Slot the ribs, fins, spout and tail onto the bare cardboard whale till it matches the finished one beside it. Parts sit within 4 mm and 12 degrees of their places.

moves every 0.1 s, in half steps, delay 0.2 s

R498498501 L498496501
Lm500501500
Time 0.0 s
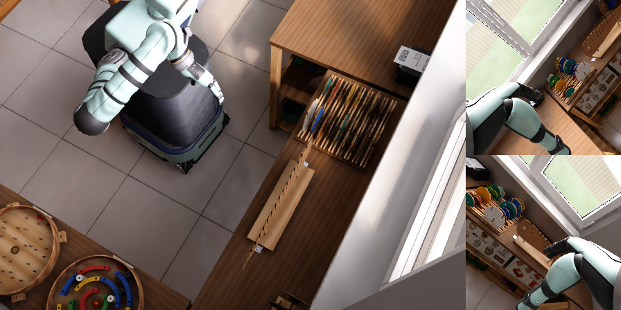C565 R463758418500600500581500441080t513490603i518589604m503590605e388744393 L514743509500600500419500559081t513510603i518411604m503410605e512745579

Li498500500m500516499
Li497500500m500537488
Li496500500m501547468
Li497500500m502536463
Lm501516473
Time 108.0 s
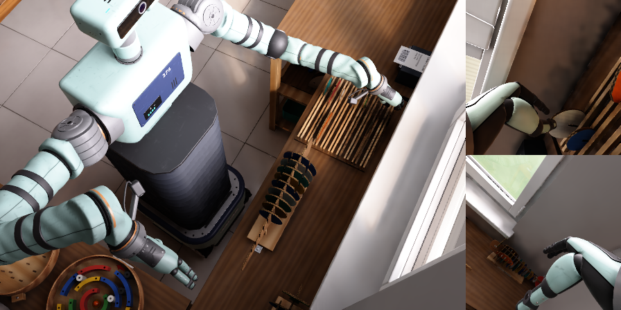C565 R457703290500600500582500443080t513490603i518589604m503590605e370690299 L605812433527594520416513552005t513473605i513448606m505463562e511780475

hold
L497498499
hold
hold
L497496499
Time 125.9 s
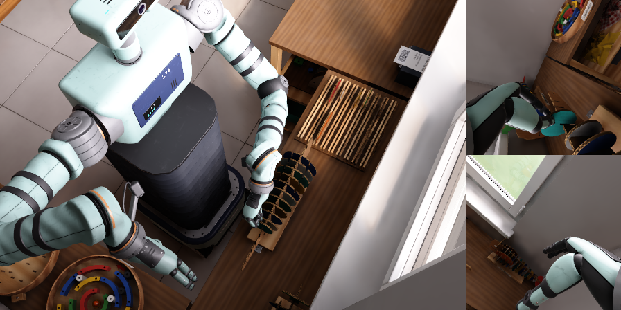C565 R456704290500600500582500443080t513490603i518589604m503590605e370690299 L496793335525594478553506584000t513467604i514454605m505463558e509776432

L501500502501498502500
L501504502501496502500
L499512503
L498520504499500498500
L499526503502500496500
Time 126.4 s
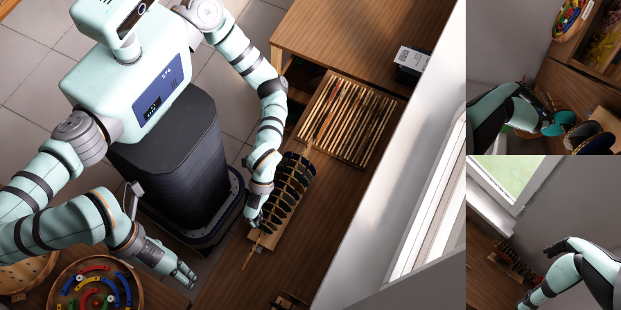C565 R456704290500600500582500443080t513490603i518589604m503590605e370690299 L497794335525595478552506585000t513467604i514454605m505463558e508777432

L499532503506500494500
L498532501506500494500e500496496
L498528501507500496500e511488496
L499514503e511488496
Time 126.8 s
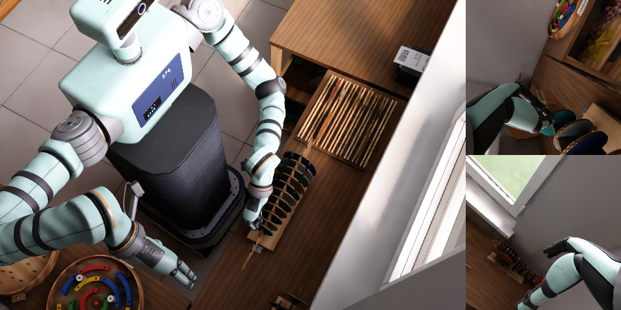C565 R456704290500600500582500443080t513490603i518589604m503590605e370690299 L496801335527594481552502585000t513467604i514454606m505463558e507778432

hold
hold
hold
L499498503t500498500i501502500
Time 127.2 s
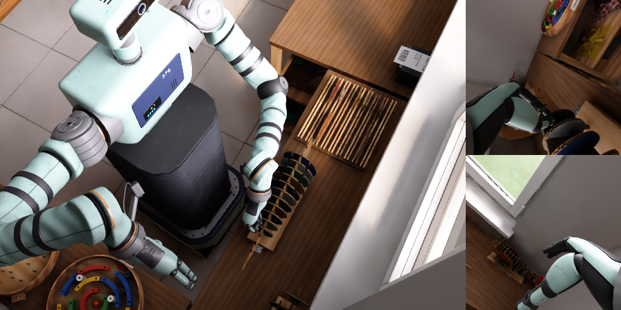C565 R456704290500600500582500443080t513490603i518589604m503590605e370690299 L496805335529594483552499585000t513467604i514454606m505463558e509776432

Lt500501500i500501500
Li500499500
L501492502t500502500i499498500
L501480502t500502500i499497500
L499466503t500503500i499497500
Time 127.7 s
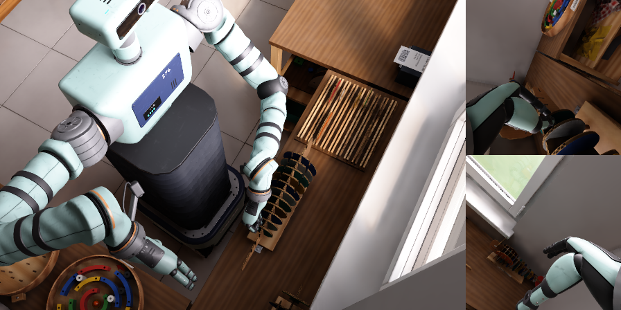C565 R456704290500600500582500443080t513490603i518589604m503590605e370690299 L496805335529594484552499585000t513468605i514453606m505463558e509776432

L503448510t500504500i499496500m500500502
L513434523500498500500
L534448547499492498500
L553472571497486499500m500500502
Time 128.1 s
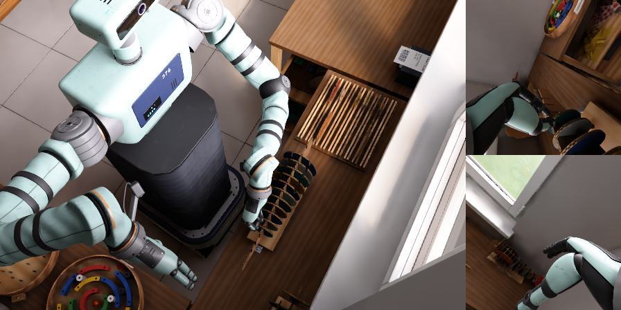C565 R456704290500600500582500443080t513490603i518589604m503590605e370690299 L497796336529594483552499586003t513472605i513450606m505463559e513772432

L560486583493476500500e517516582
L563492586492468498500e507522588
L562494584492464498500i500500499m500500501e503518586
L562494584492464498500e499514586
